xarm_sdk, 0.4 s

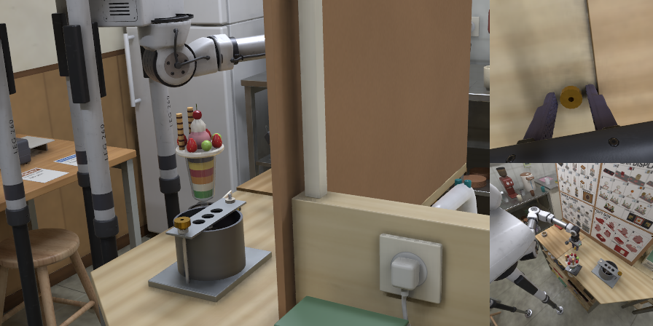R 595 -99 16, 0 0 -100, 15 99 0, 39. Base. Camera 1065 -1463 551, -39 87 -29, 92 39 -6
arm.set_servo_cartesian([594.7, -99.1, 15.5, 179.9, 0.1, 171.6])
arm.set_gripper_position(300)
base.move(0.0, 0.0, 0.0)

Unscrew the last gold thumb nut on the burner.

arm.set_servo_cartesian([589.0, -133.8, 67.5, 179.9, 0.2, 165.1])
base.move(-0.1, -0.1, 0.0)
